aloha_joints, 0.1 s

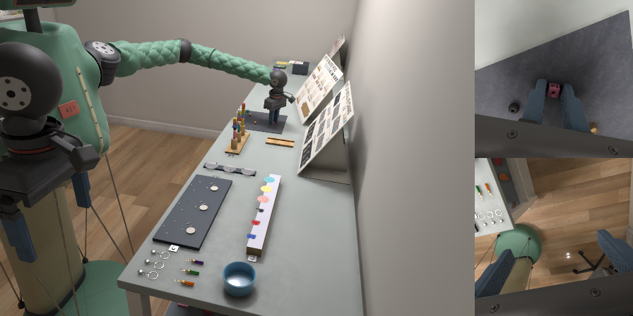R joints 19 109 -6 123 112 -91 30, 508 -537 1192, 0 0 -100, 0 -100 0, 110. L joints 63 81 -71 94 -95 82 -22, 679 702 877, 0 0 -100, -57 -82 0, 21. Torso joints 654. Base. Camera 834 -859 1526, -18 86 -48, 97 23 4
[1.095, 1.411, -1.239, 1.635, -1.657, 1.435, -0.391, 0.19, 0.326, 1.898, -0.100, 2.155, 1.961, -1.591, 0.519, 1.00, 0.654, 0.000, 0.000, 0.000]

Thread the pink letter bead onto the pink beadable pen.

[1.096, 1.410, -1.239, 1.634, -1.656, 1.437, -0.391, 0.08, 0.325, 1.898, -0.099, 2.155, 1.960, -1.591, 0.519, 1.00, 0.654, 0.000, 0.000, 0.000]
